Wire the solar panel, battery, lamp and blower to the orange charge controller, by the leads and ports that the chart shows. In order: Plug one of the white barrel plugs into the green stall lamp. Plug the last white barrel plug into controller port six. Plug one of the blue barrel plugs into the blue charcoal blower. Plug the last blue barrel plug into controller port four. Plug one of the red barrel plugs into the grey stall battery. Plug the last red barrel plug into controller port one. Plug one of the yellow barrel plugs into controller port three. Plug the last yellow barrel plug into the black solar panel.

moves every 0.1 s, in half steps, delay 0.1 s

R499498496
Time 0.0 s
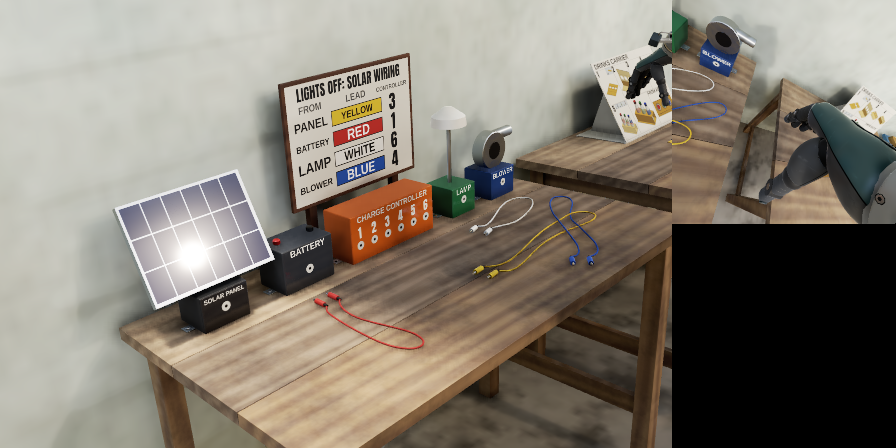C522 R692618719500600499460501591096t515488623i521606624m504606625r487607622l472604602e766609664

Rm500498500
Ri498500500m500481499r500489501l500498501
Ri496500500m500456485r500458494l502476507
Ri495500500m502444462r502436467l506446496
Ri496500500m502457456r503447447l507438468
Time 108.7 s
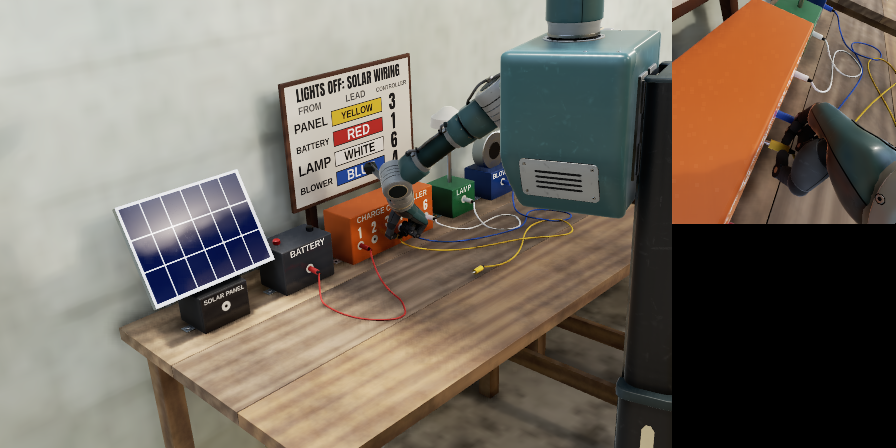C522 R520683673466593515576517563002t518534606i519556608m507545564r490543557l479542552e574585614

R497498500t500506497i501494497m500500499r500500499
Rt501507497i501493497l500500499
Rt502508496i502492495
Rt502509496i502491495
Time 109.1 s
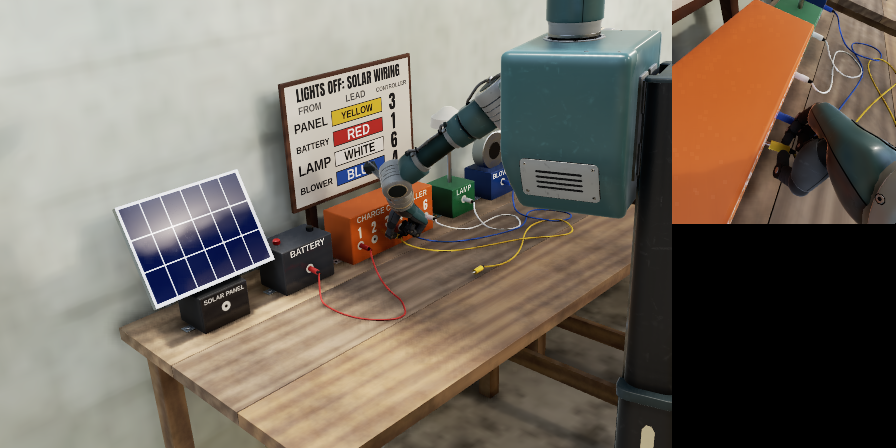C522 R520683673466593515576517563001t517534606i519556608m507545564r490543557l479542552e573585614

Rt502515492i503485491l500500501
R496496498t503520488i504481487
R493496500l501500500
R491496502t503521487i504481486l500500499
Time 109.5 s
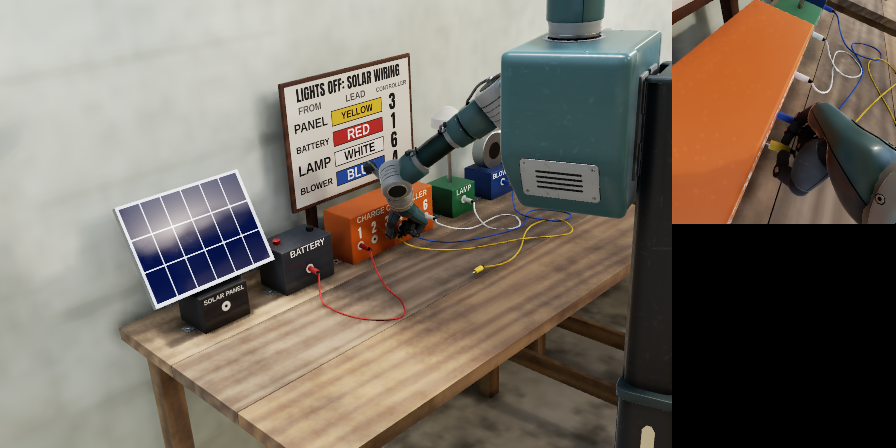C522 R520683673466593515576517563001t517534606i519555608m507545563r490543556l478542552e573585614

R491496504m500500499
R489496506t503520488
R488496507
R487496510
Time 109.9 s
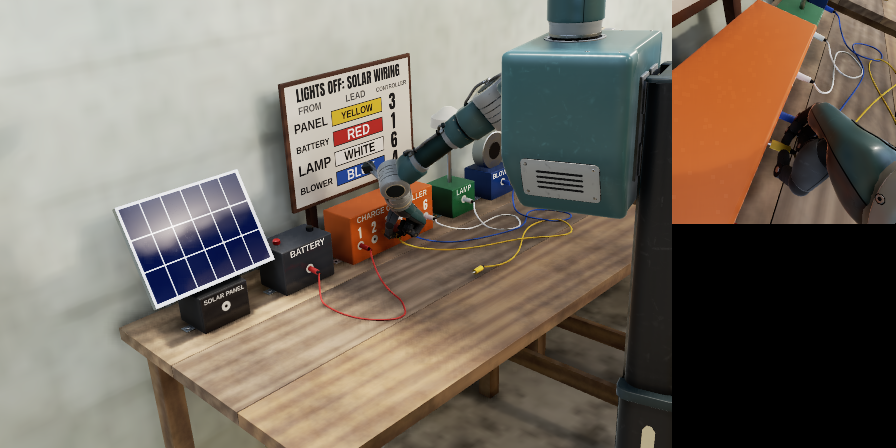C522 R519683674467593515576517563000t516535606i519555608m507545563r490543556l478542551e572586613

R489496508
R488496507501500502500
hold
hold
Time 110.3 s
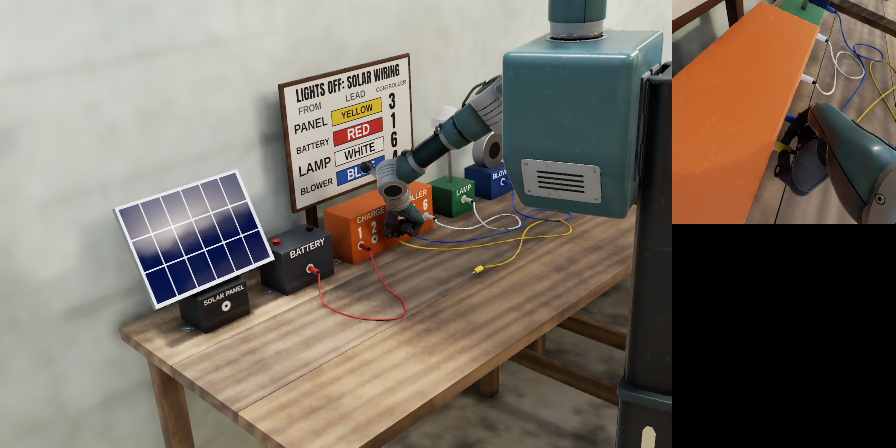C522 R518683675467593515576517563000t515535606i519556608m507545563r490543556l478541551e570587612

R497496500
R502496493e506490505
R506496491
hold
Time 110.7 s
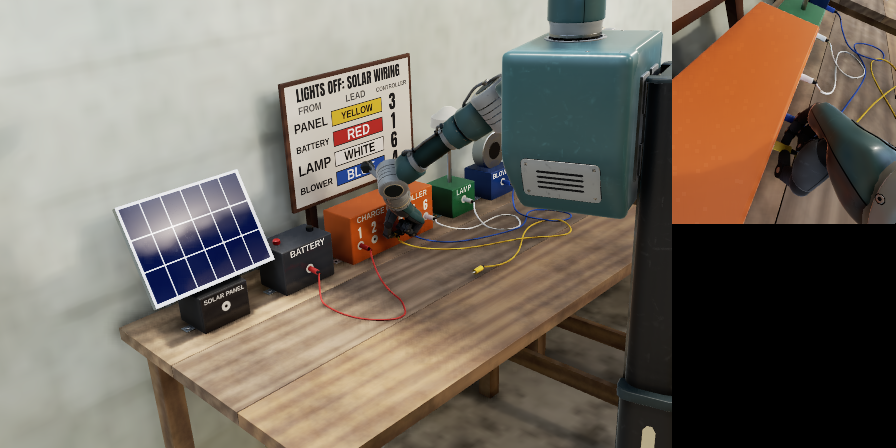C522 R518683675466593515576517563000t516535606i519555608m507545563r490543556l478541551e571586613

R502496493
Rt504518490i504482487
Rt504519489
Rt504520488i504481486
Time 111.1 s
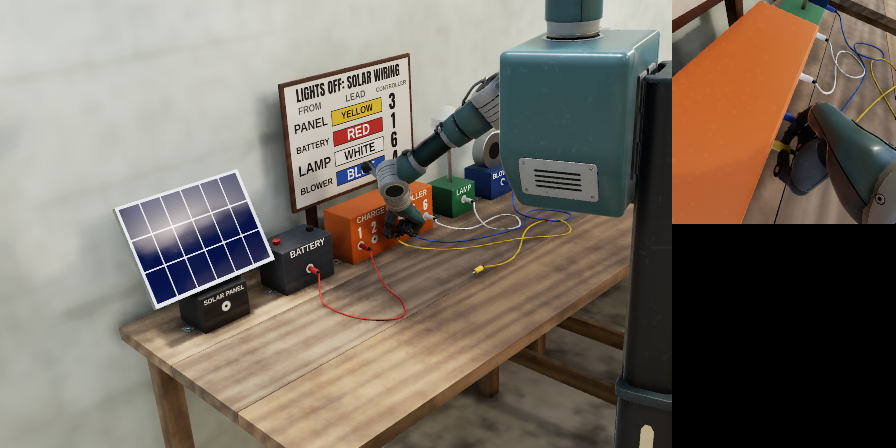C522 R518683674466593515576517563000t517535606i519555608m507545563r490543556l478541551e571585613

hold
Rt503515492i503485490
Rt501505498i501494497
R504496495t500499500i499500500
Ri499501500
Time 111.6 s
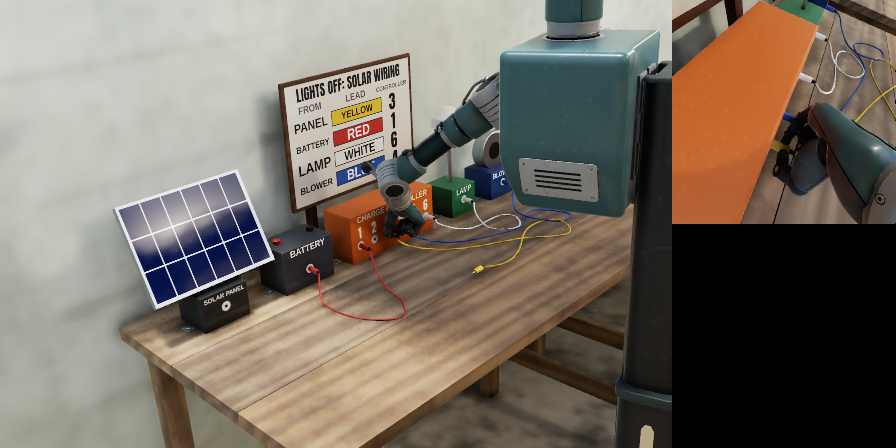C522 R518683674466593515576518563001t518535607i519556609m507545563r490543556l478541551e572585613

Rt500498500i500502500
Rt500497500i500502499
Rt499494499i499507499m500499502r500499501l500499501
Rt499492500i499510499m500499506r500498504
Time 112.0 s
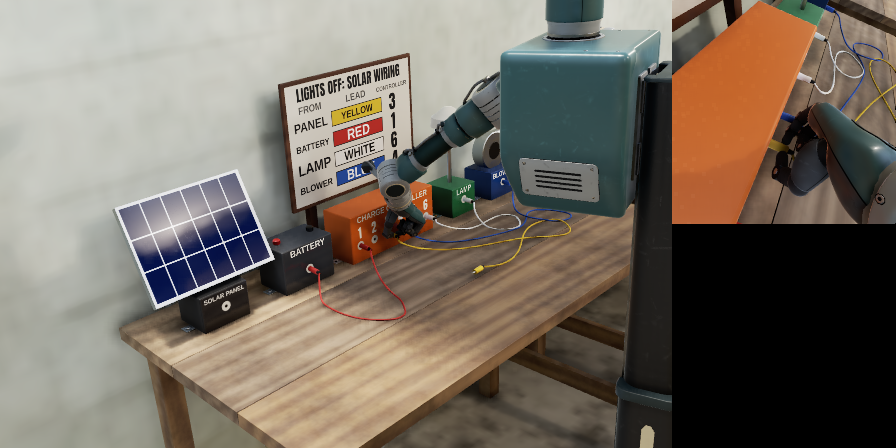C522 R519683674466593515576517563005t517532607i518558608m507545563r490543556l478541551e572585613

Rt500496500i499510499m500498507r500499504l501498505
Rt500499500i499508499m500499507r500499507l501499504
Ri499506500m499500506
Rt500501500r500499505l501500505
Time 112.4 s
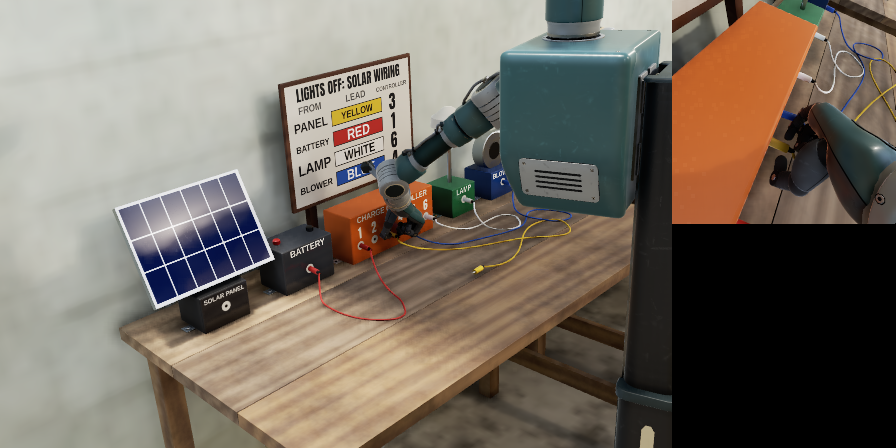C522 R518683673466593515576517563013t517527606i518566606m507543570r490541562l478539555e572585613

R506498498r500500502
R508494497i499503501m500500501r500500502
R510490493i499503502m500500501l500500501
R513480488i499502502
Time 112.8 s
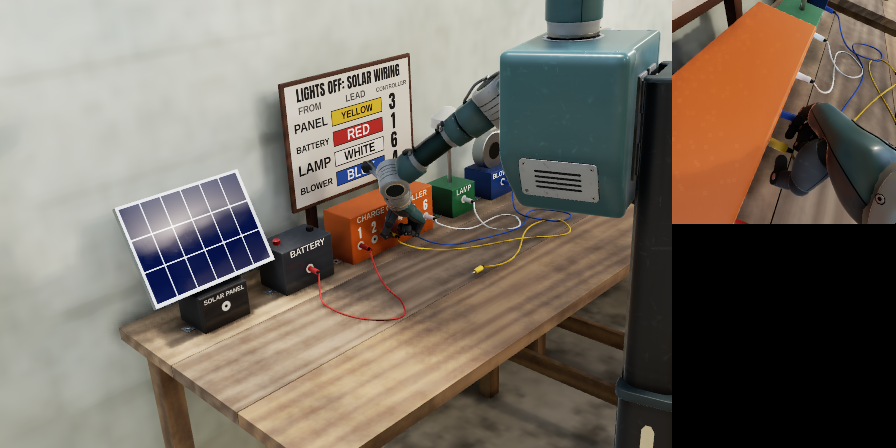C522 R519682673466593515576517563014t517527607i517568607m506543574r490540566l479539559e572584614

R517468480
R526456471i500498500
R530450463i500496499
R526460465
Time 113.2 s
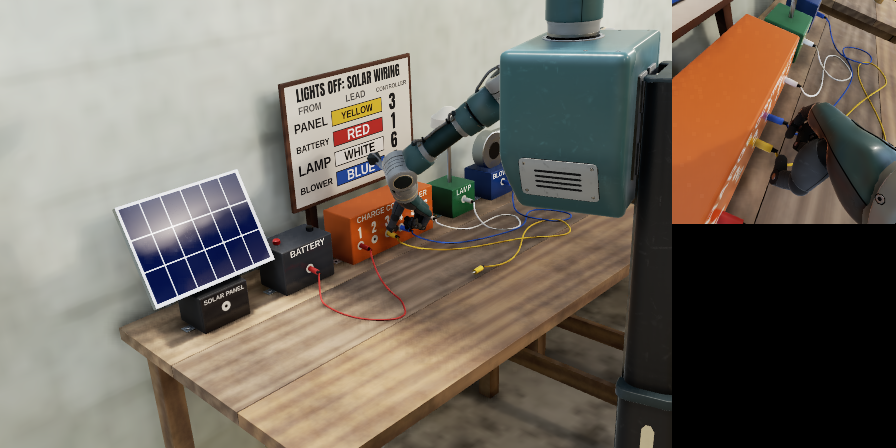C522 R523676669466593516576517563014t517527607i517569609m506543574r490540566l479539559e580579616

R520472473i500498499
R511486484
hold
R500498497
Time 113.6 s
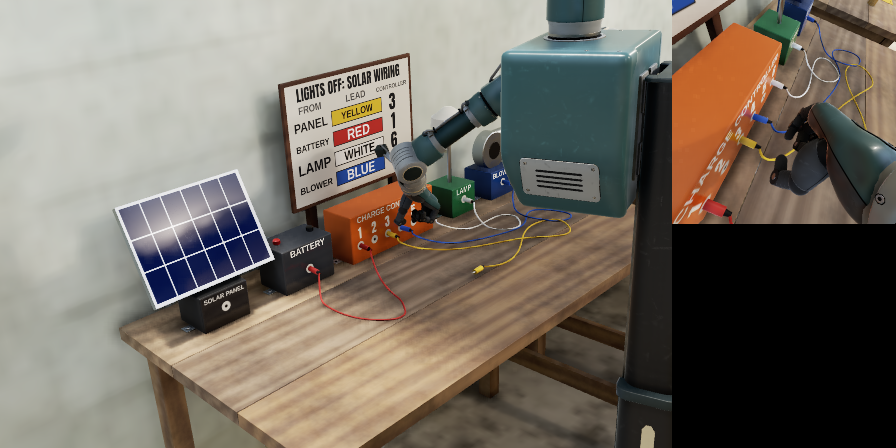C522 R526671665466593515576517563013t517527607i517567608m506543574r490540566l479539559e587575618

hold
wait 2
R502498499
R503496500
hold
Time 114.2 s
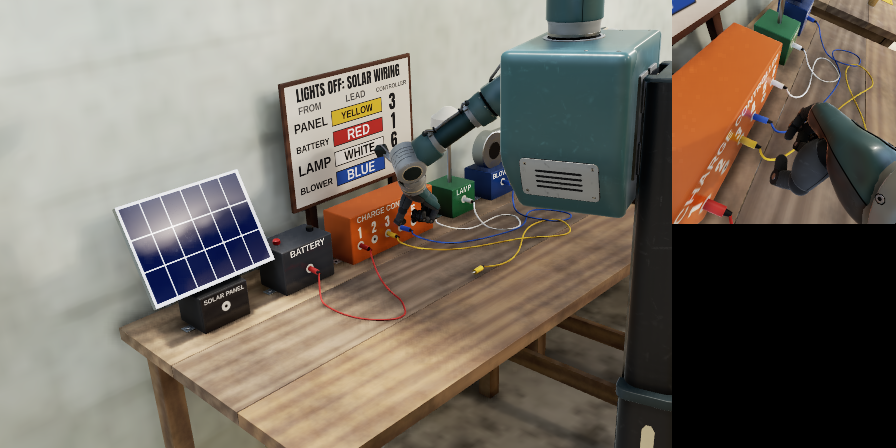C522 R526671665466593515576517563013t517527607i517567608m506543574r490540566l479539559e587575618

hold
hold
R500494497e491492502
R500482497e493480500
R500464497e497466500
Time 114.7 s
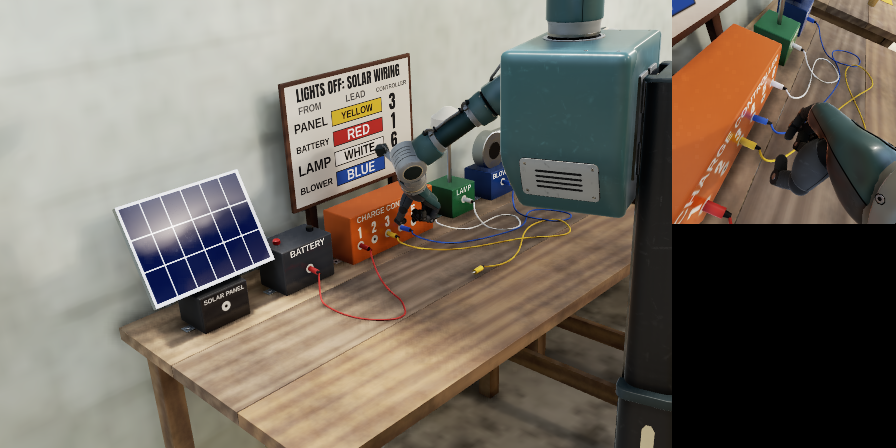C522 R527670665466593515576517563013t517527607i517567608m506543574r490540566l479539559e587574618

R502450496e500458500
R502446496e500454500
R500446497e500454500
R500456497e494458499
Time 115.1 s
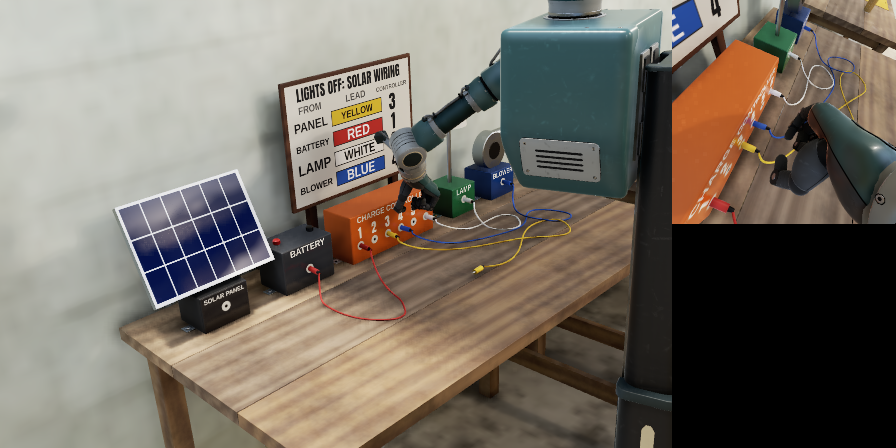C522 R527661665466593515576517563013t517527607i517567608m506543574r490540566l479539559e588566619

R499472496e492470499
hold
hold
hold
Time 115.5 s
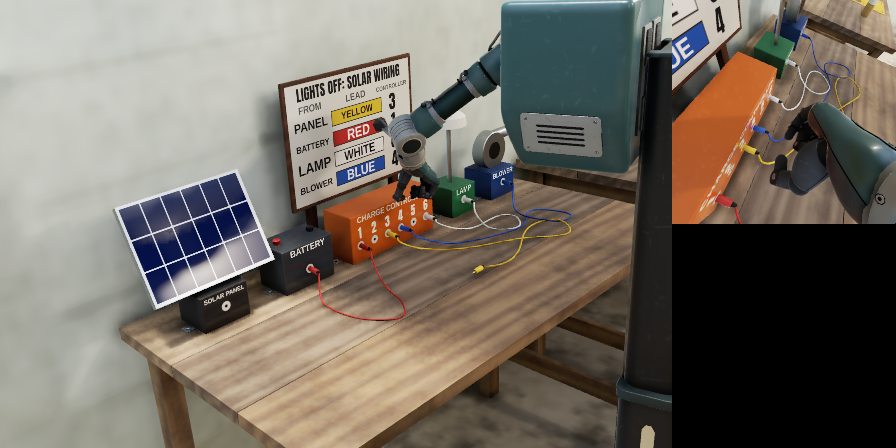C522 R526655665466593515576518563013t517527607i517567608m506543574r490540566l479539559e587559618

hold
hold
R507500492502492499500
R512502489502482499500
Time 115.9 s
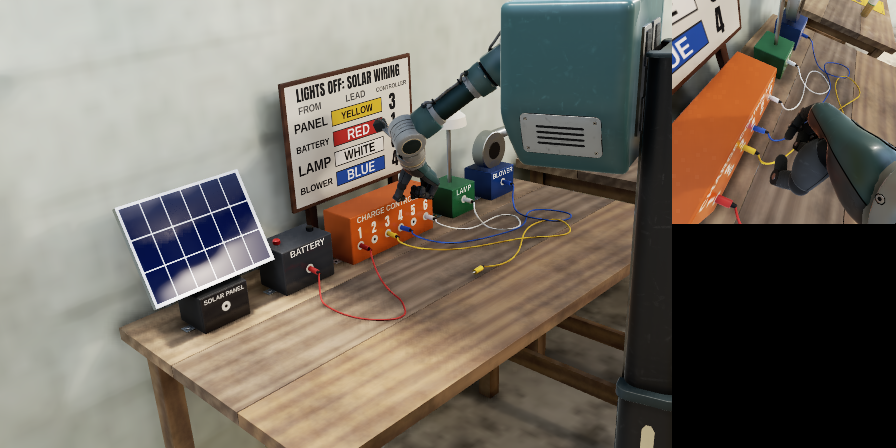C522 R527656665466593515576517563013t517527607i517567608m506543574r490540566l479539559e587559618

R524508485503466498500
R530512480503452498500
R538516477503442498500
R539518476503438498500
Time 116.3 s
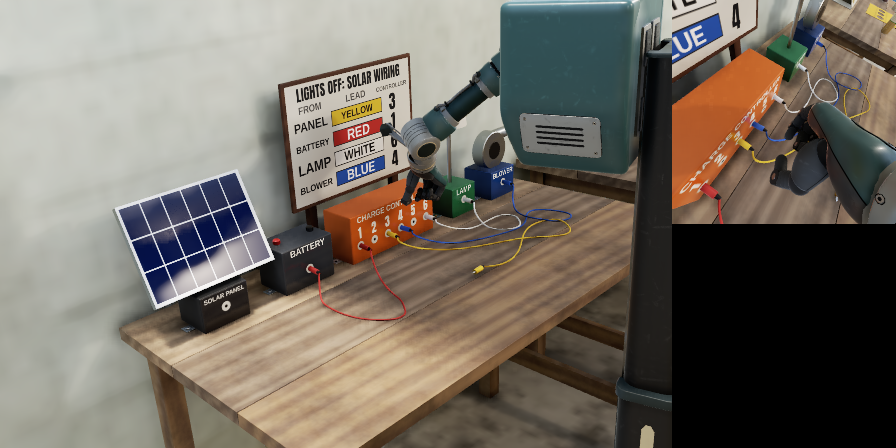C522 R530657662465593509560515578013t517527607i517567608m506543574r490540566l479539559e594558619

R541518474504438499500e558488494
R542520473504438499500
R544522472504438499500
R548526471506438501500
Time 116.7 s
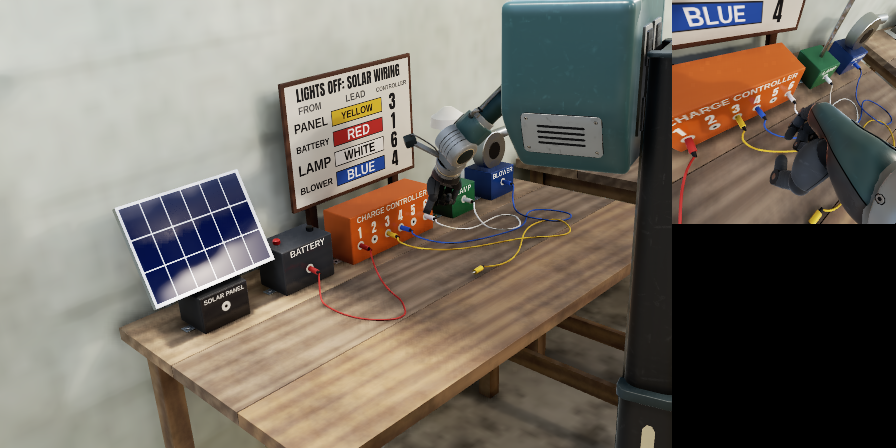C522 R539661657465594496521512597013t517527607i517567608m506543574r490540566l479539559e607556617

R553528468507438502500
R555528466507440502500
R549526468506452501500
R540522473504464502500
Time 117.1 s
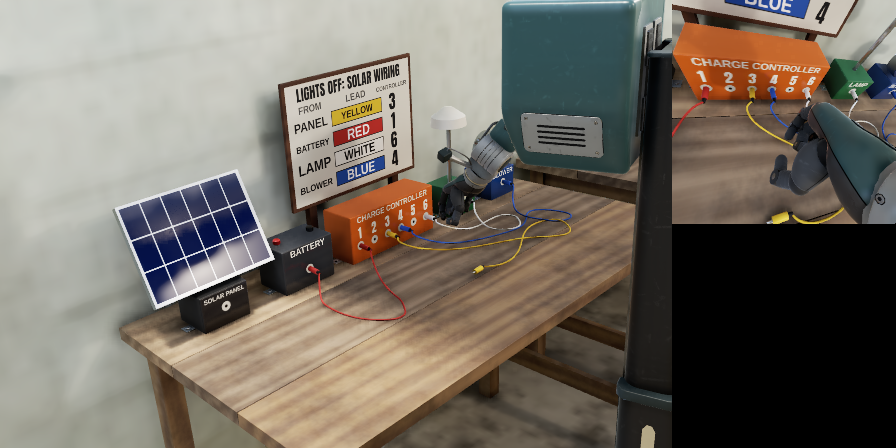C522 R549667651469594485477508597013t517527607i517567608m506543574r490540566l479539559e618556614

R532520476502472503500
R533518478502474503500
R530516480504478502500
R522512483503484500500
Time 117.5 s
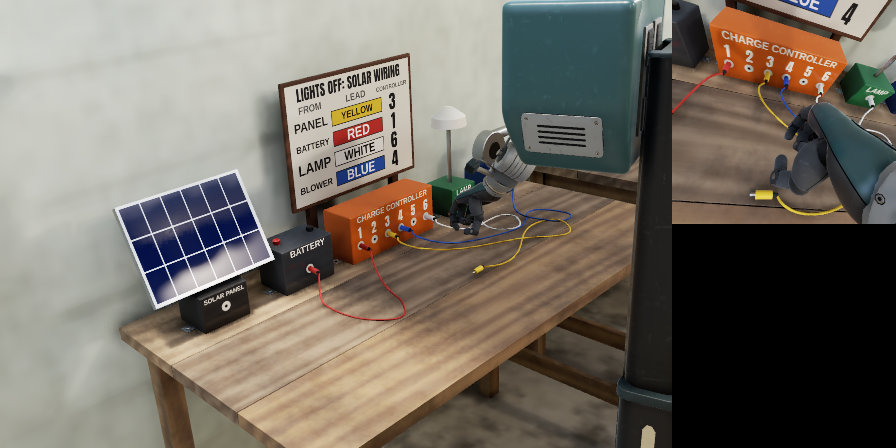C522 R557672646472594480455505589013t517527607i517567608m506543574r490540566l479539559e624560611

R515508486501490502500
R507508482501490502500
R512510483501492502500
R509508486502492503500
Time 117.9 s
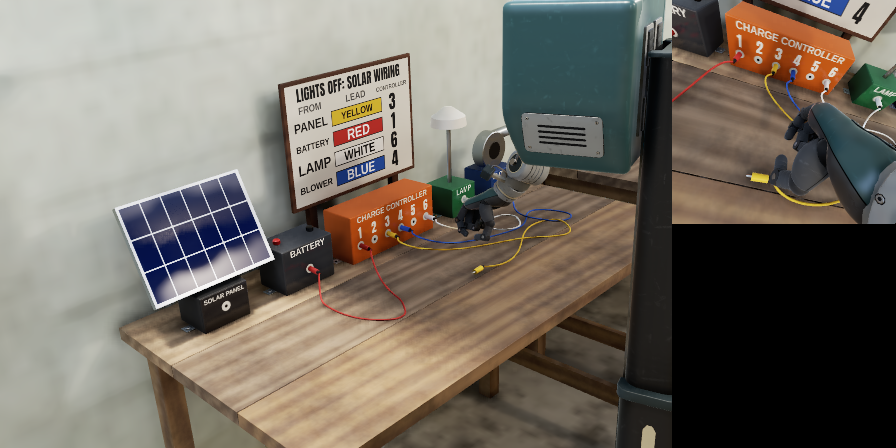C522 R561675643473594478447504584013t517527607i517567608m506543574r490540566l479539559e630564607

R513508488503492500500
R519506488503492500500
R516506491503492500500
R520508487503494500500
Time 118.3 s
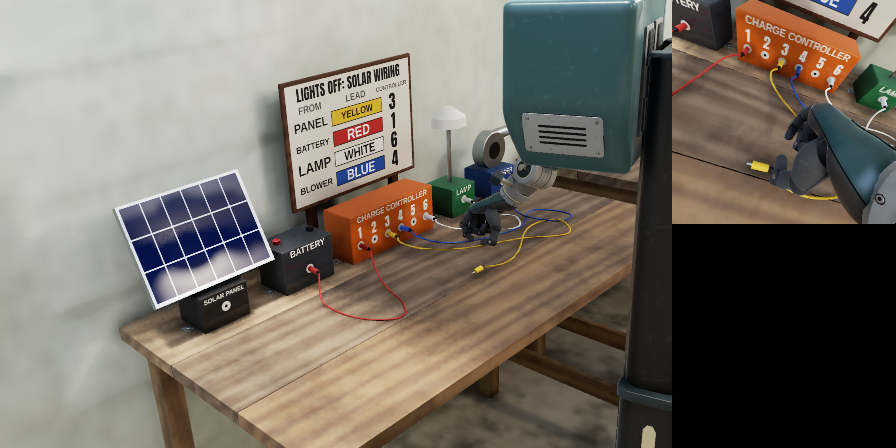C522 R564677642474594478441503581013t517527607i517567608m506543574r490540566l479539559e636571600

R518510487504492502500
R526516481502490503500
R524514482502492503500
hold
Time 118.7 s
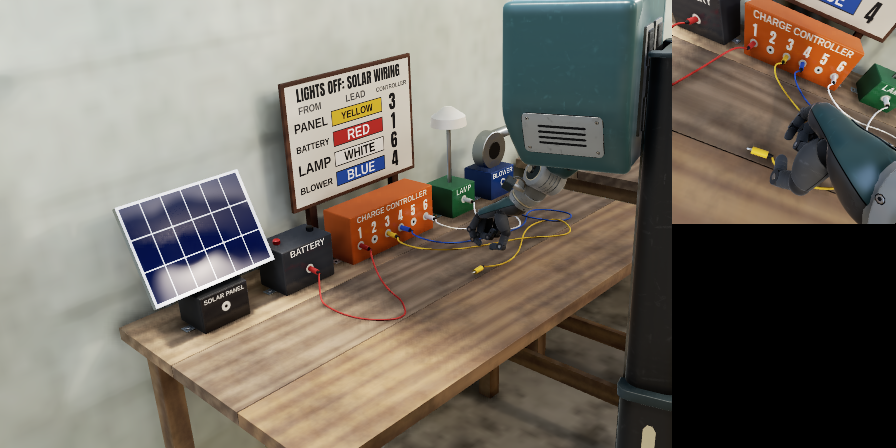C522 R569680639474594478437501577013t517527607i517567608m506543574r490540566l479539559e642579591

hold
hold
hold
R499498498
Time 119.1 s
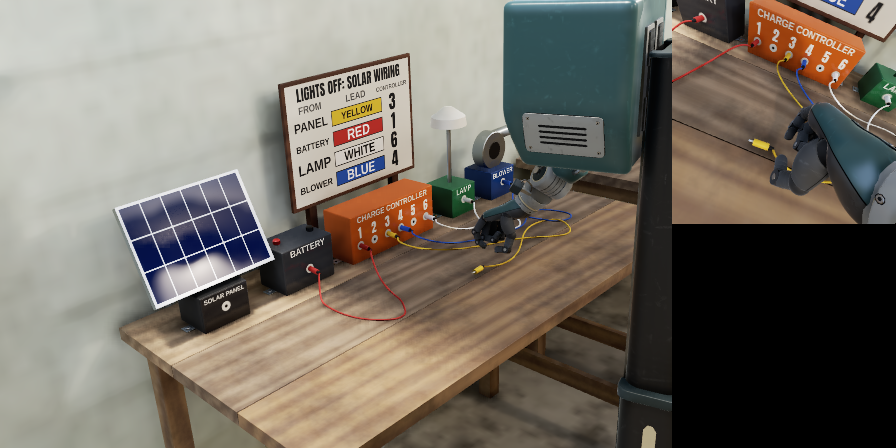C522 R571681638474594478435500576013t517527607i517567608m506543574r490540566l479539559e644582588

hold
R498498497
R496498498
hold
hold
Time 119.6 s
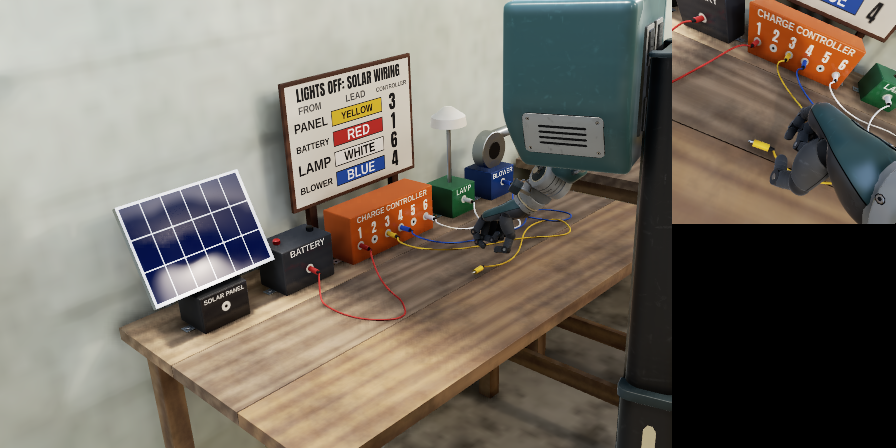C522 R570681638474594478435500576013t517527607i517567608m506543574r490540566l479539559e644582588

hold
R494506495500498500500
R484516492500496500500
R473528488499494498500
R468534487500492500500
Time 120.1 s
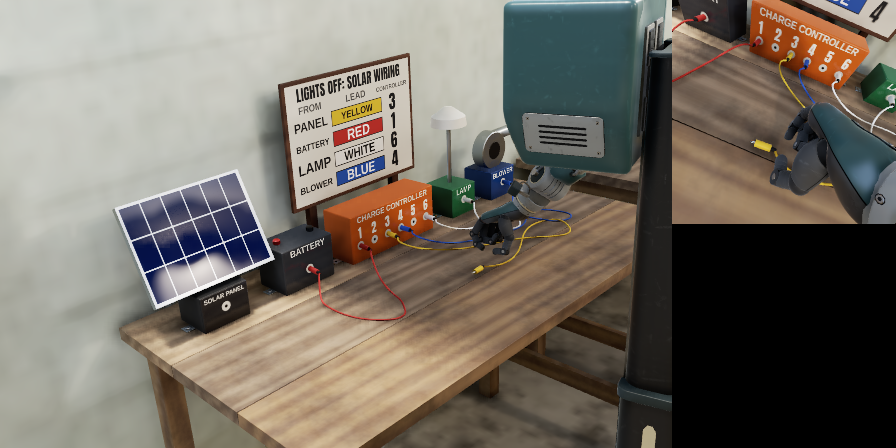C522 R569683638474594478434500575013t517527607i517567608m506543574r490540566l479539559e642584588

R473538488500494500500e470552480
R484534492e474546479
R494524495
R498518497
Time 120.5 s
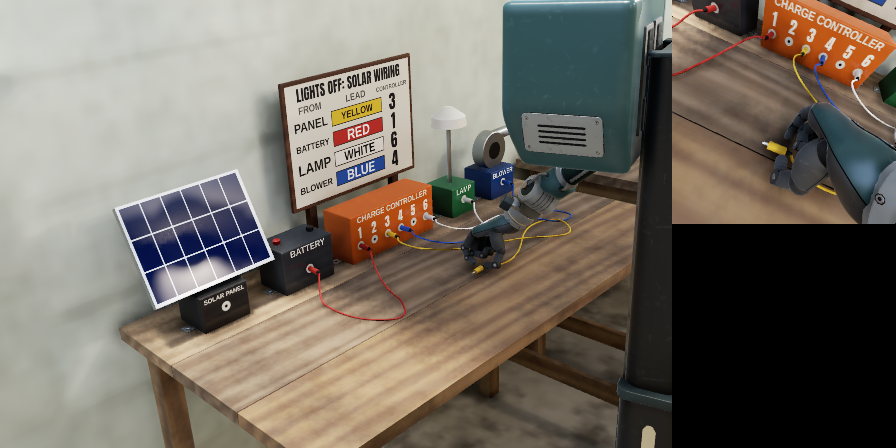C522 R564690636475594476431500573013t517527607i517567608m506543574r490540566l479539559e637592585

R500512497
R500506497
R500504497
Rt500501500i500498499
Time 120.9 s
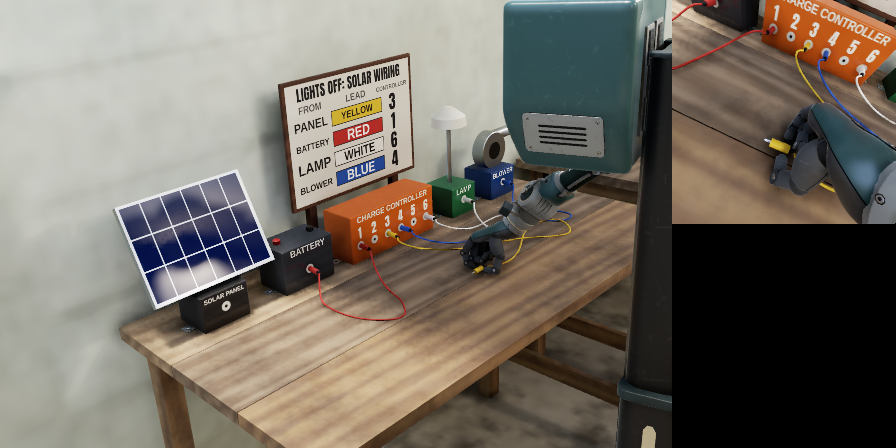C522 R564693636475594476432500573013t517528606i517567607m506543574r490540566l479539559e635595584

Rt500504499i501495498m500500497r500500497l500500498
Rt500507498i501492497
Rt500507498m500500497l501500497
R499504498t500506499i501495499m500500497r500500497l501501497
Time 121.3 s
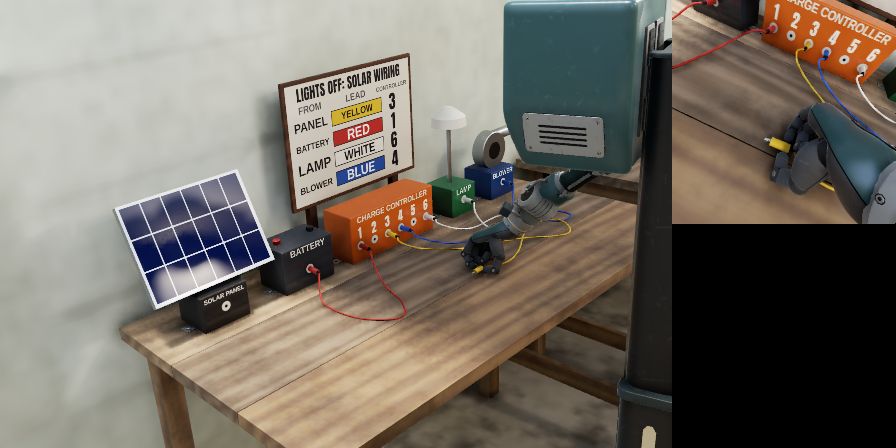C522 R564693636475594476431500573006t518532604i518561605m506543571r490540564l479539558e635595584

R499498498t500505500i500496500m500500497r500500497
Rt500504500m500500497l500500498
Rt500504499i501495499m500500497r500500497l500500498
Rt500505498i501494498m500500497l500500498
